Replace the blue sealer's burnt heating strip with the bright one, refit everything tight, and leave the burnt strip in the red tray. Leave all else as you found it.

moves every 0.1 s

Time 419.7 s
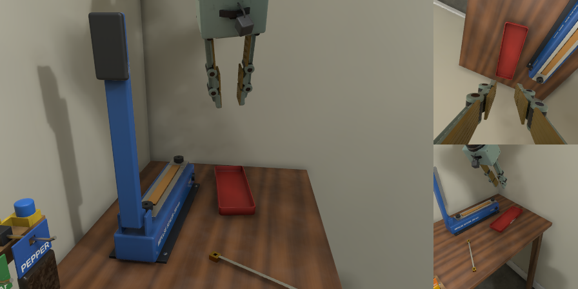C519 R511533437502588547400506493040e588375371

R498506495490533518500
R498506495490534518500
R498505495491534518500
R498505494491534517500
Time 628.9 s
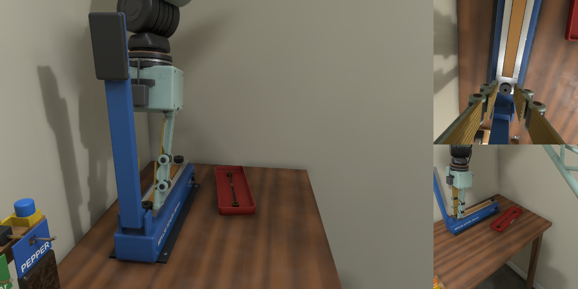C519 R470574395499598478600500497035e556413385

R497501499500452500500
R498501499500458500500
R499501499501467500475
R500500500501480500500
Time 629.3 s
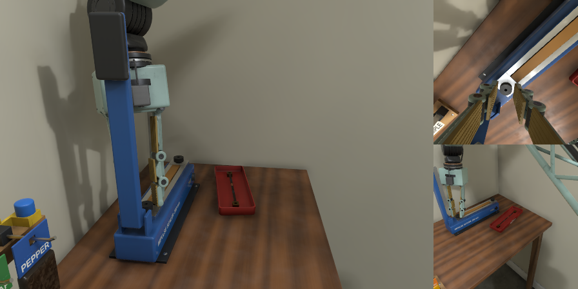C519 R470575395511598481585500553033e550420383

hold
hold
hold
hold
hold
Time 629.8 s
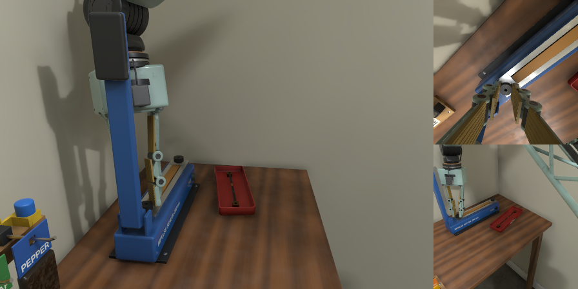C519 R470575395512598482584500555025e550421382

hold
R500500500500509500500
R500500500500520500500
R501500500500528500500
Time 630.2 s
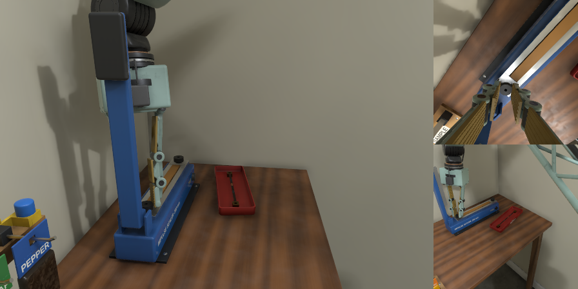C519 R470575395508598480593500537025e551419383

R501500501500533500500
R501500501500536500500
R501500500500536499500
R501500500500536499500
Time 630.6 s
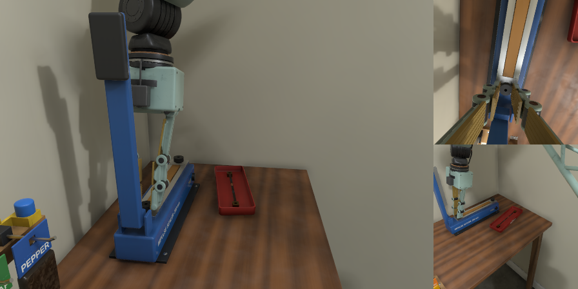C519 R471575395495597478599502484024e556412385

R501500499500536499500
R501500499500536498500
R501500499499536498500
R501500499499537498500
